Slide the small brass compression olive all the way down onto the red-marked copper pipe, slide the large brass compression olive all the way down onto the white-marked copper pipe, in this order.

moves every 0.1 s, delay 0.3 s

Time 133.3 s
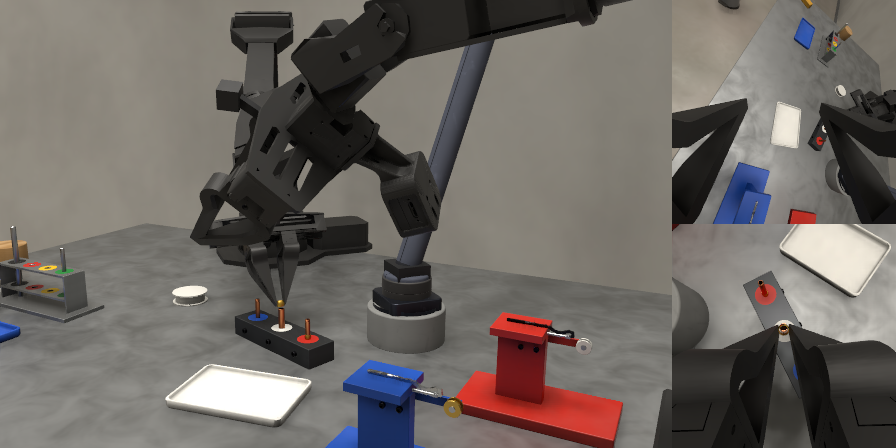C513 R483567436520584449406501466009 L477526369439566544525464590066

R502497494
hold
R502496494
hold
hold
hold
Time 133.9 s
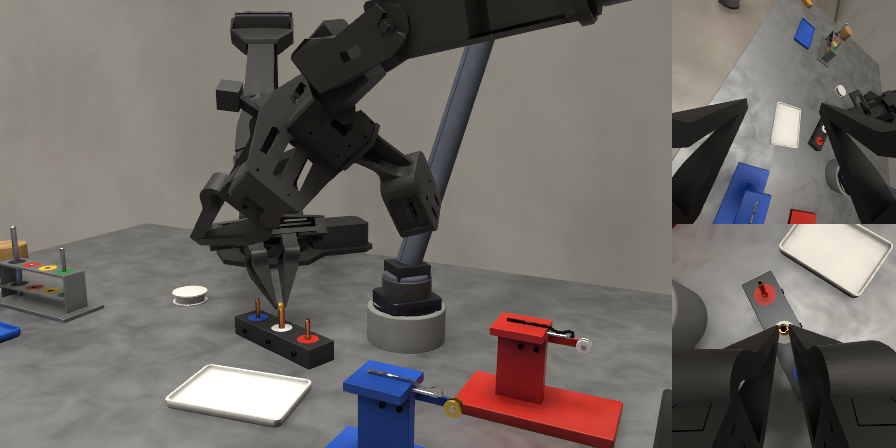C513 R483568435520584449406501466009 L477526369439566544525464590066

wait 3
R502496494503500502500
R501496495508500504500
R501496495511500506500
R500497496512499507500
R500497496513498507500
R499496496513499507500
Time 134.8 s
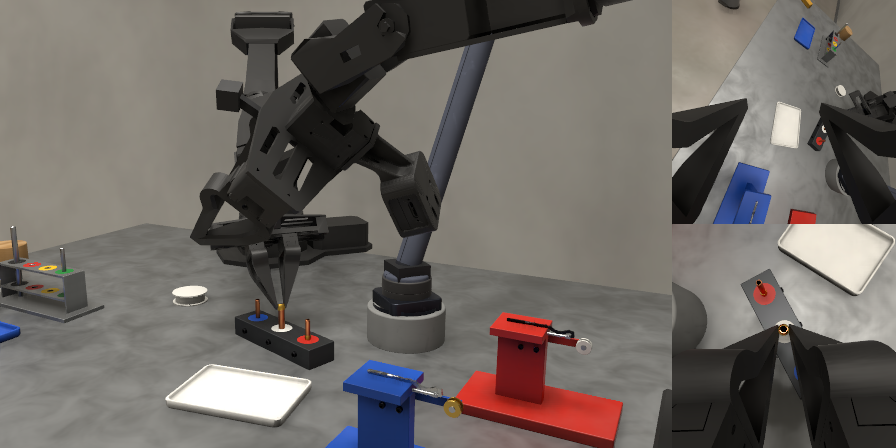C513 R483567435518587453405502468009 L477526369439566544525464590066

R499496496512499507500
R499496496510500506500
R499498496507499504500
R499499496
R499500496
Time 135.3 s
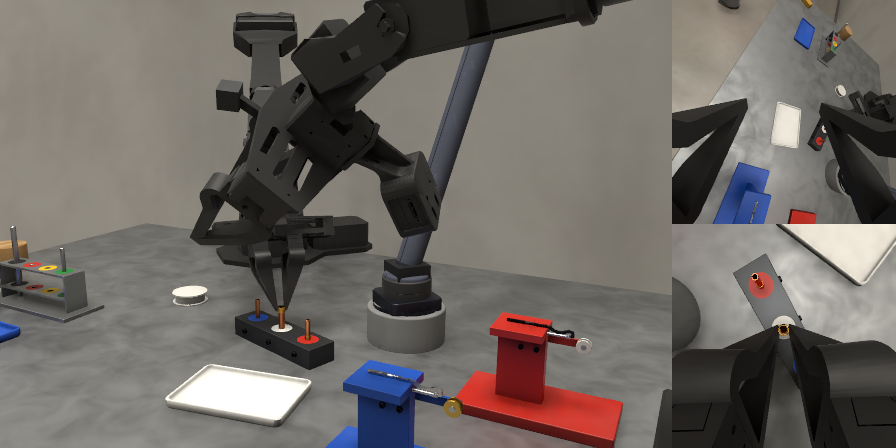C513 R483568435510595471405500467009 L477526369439566544525464590066

hold
hold
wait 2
R500501497
R500507498499499500500
R501512498
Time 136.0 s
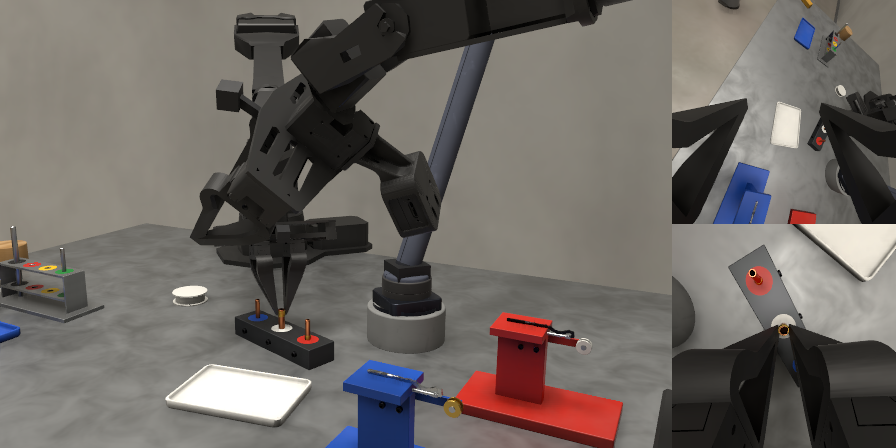C513 R483569435508597477406499467009 L477526369439566544525464590066

R501513498
hold
R501503498
hold
hold
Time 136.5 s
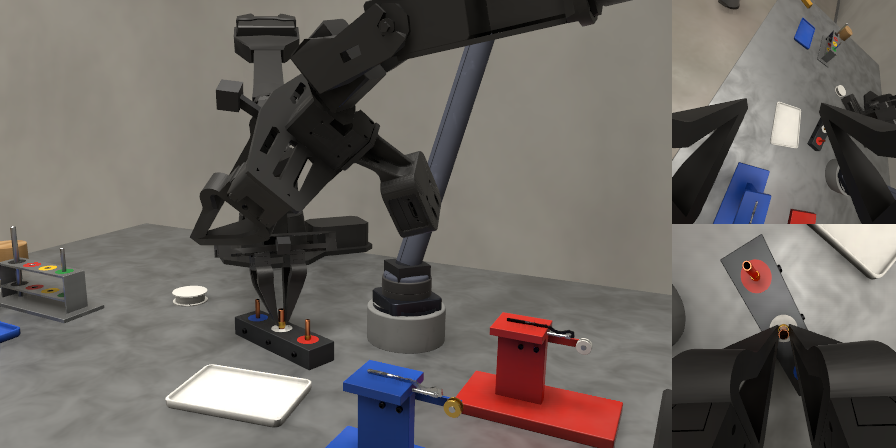C513 R483573435508597477406499466009 L477526369439566544525464590066

R500493496498500500500
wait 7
R500493496498500500511
hold
hold
hold
hold
hold
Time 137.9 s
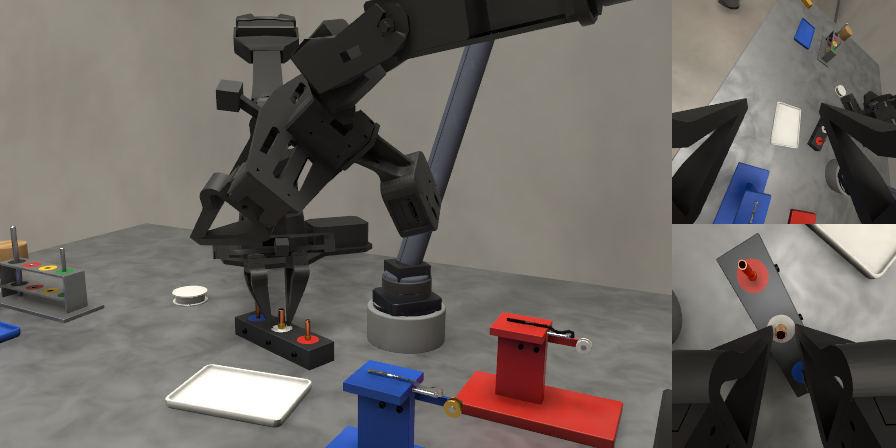C513 R483573435507597476406499466020 L477526369439566544525464590066

R501476495497499500500
R500461495495499500513
R499448501495499500500
R498441509495500500533
R497444520
R497448528497501500525
R497457529
R498466524
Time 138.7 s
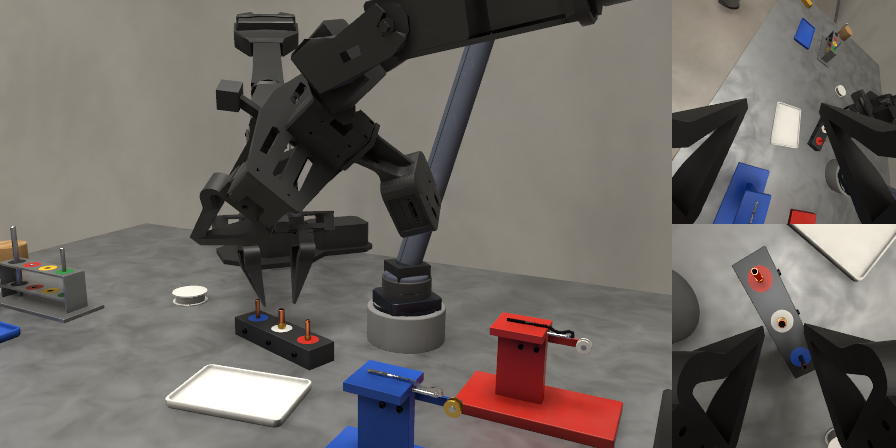C513 R482564437507597476406499466041 L477526369439566544525464590066

R499476515
hold
R501488503
hold
hold
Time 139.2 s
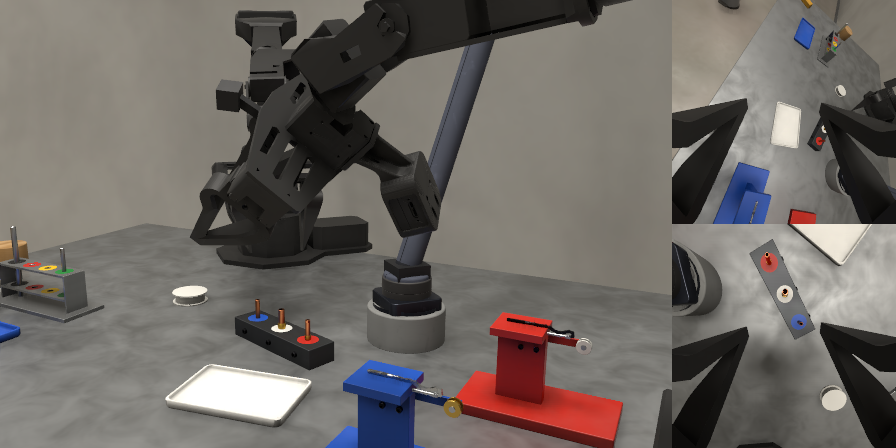C513 R481551446507597476406499467066 L477526369439566544525464590066

hold
hold
hold
R501490500
hold
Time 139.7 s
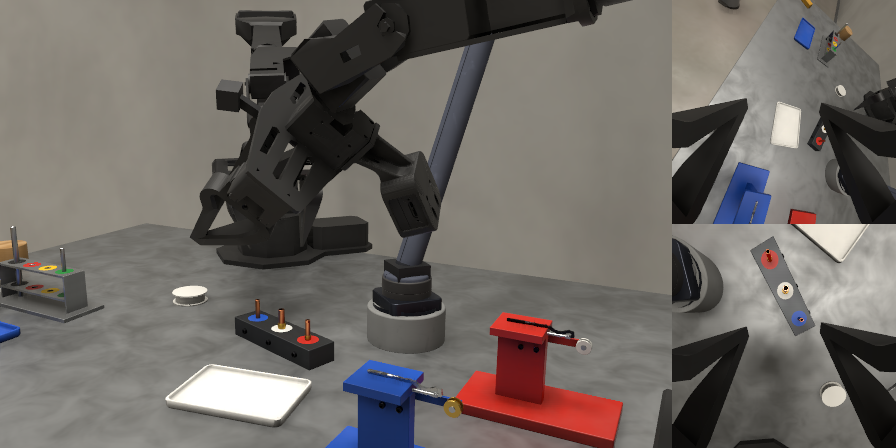C513 R481551447507597476406499467066 L477526369439566544525464590066

hold
hold
hold
hold
hold
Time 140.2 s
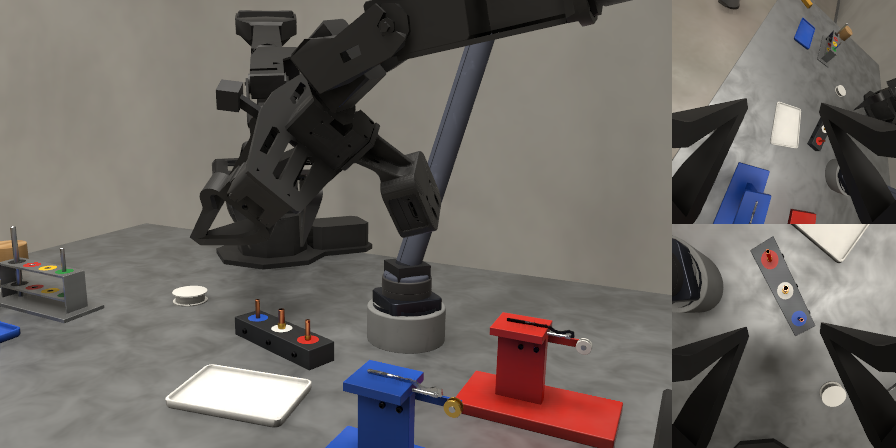C513 R481551447507597476406499467066 L477526369439566544525464590066

done
